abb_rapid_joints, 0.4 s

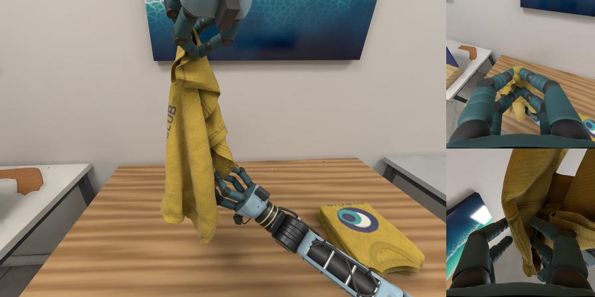R joints 45 30 -58 91 19 31 -50, 551 37 281, 33 80 50, -93 38 0, 25, tips 19 -19 131, 19 22 131, -19 22 131, -19 -22 131. L joints 154 5 -101 68 -90 103 -15, 487 63 581, 77 39 -50, 45 -89 0, 0, tips 18 4 131, 19 -10 133, -19 -4 131, -19 5 131. Torso joints 638. Base. Head 3 27. Camera 145 4 568, 89 5 -46, 5 -100 0
T_ROB_R: MoveAbsJ [45.4,30.0,-58.3,91.1,18.8,31.0,-50.4], vmax, fine, tool0;
T_ROB_R: g_MoveTo 24.8;
T_ROB_R: Set_thumb [18.6,-19.3,131.4];
T_ROB_R: Set_index [18.6,21.8,131.1];
T_ROB_R: Set_middle [-18.6,21.8,131.1];
T_ROB_R: Set_ring [-18.6,-22.0,131.1];
T_ROB_L: MoveAbsJ [154.0,4.9,-101.2,68.2,-90.2,103.1,-14.6], vmax, fine, tool0;
T_ROB_L: g_MoveTo 0.0;
T_ROB_L: Set_thumb [18.0,3.9,131.4];
T_ROB_L: Set_index [18.6,-10.2,133.0];
T_ROB_L: Set_middle [-18.6,-4.1,131.4];
T_ROB_L: Set_ring [-18.6,5.1,131.4];
Set_torso [638.0];
Set_base [0.0,0.0,0.0];
Set_head [2.9,27.1];

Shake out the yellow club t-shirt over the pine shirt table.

T_ROB_R: g_MoveTo 9.0;
T_ROB_R: Set_thumb [18.6,-9.6,131.4];
T_ROB_R: Set_index [18.6,14.0,131.1];
T_ROB_R: Set_middle [-18.6,14.0,131.1];
T_ROB_R: Set_ring [-18.6,-14.2,131.1];
T_ROB_L: Set_thumb [18.6,-24.0,112.7];
T_ROB_L: Set_index [18.6,31.3,101.5];
T_ROB_L: Set_middle [-18.6,32.7,100.5];
T_ROB_L: Set_ring [-18.6,-32.1,101.5];
Set_head [2.9,27.2];
